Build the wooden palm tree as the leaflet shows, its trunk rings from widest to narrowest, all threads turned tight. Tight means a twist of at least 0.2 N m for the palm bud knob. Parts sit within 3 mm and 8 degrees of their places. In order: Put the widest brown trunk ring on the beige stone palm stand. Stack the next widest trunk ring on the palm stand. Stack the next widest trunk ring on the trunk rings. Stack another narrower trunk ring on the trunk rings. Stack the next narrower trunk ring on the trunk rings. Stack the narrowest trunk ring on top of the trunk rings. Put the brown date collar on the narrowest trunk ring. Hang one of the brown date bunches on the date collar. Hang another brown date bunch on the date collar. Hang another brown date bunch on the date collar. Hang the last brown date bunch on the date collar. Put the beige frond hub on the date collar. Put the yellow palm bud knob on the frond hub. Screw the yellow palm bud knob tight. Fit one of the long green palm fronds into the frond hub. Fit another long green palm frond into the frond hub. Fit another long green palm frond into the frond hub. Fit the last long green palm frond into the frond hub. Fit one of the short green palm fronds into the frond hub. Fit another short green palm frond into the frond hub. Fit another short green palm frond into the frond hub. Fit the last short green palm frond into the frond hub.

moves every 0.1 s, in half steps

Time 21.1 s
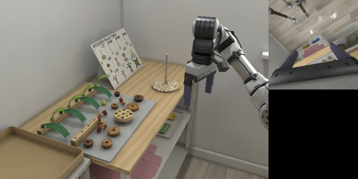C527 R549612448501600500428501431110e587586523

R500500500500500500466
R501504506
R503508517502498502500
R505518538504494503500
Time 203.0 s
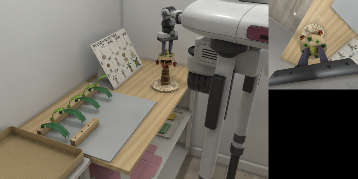C527 R545640629500600500409500459031e600594559

hold
hold
R500500500500524500500
R500500500500566500500
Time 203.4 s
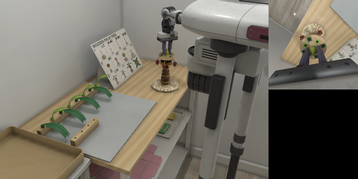C527 R545640629500600500407500464025e600594559

R500500500500598500500
R502500500500610500500
R502500500500610502500
R502500500500610502500
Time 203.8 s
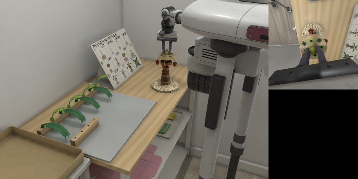C527 R545640629500600500406500535025e600592559

R502500500500612502500
R502500500500612502500
R502500500500610502500e500498500
R502500500500610500500
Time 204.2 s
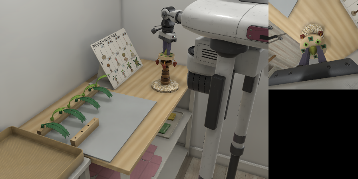C527 R545640629500600500459500591025e600591559

R502500500500612500500
R502500500500612500500
R502500500500610500500
R502500498500610502500
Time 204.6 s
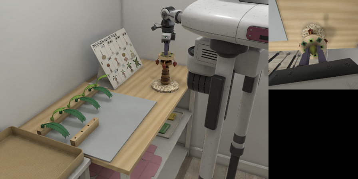C527 R545640629500600500527500596025e600589558

R502500498500612502500
R502498498500612500500
R502498498500610500500
R500498498500610502500
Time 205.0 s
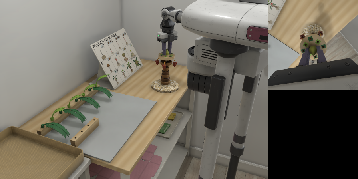C527 R545640629500600500592500540025e600586558

R500498498500612502500
R500498498500612502500
R500498498500610502500
R500498498500610502500
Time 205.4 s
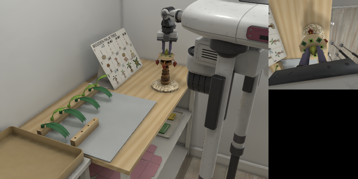C527 R545640629500600501593500463025e599583557

R500498498500610502500
R500498500500612502500
R500498500500612502500
R500498500500612502500
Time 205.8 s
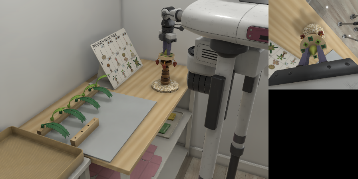C527 R545640629500600500540500408026e598580556

R500498500500588502500
R500498500500546500500
R500498500500516500500
Re504506501
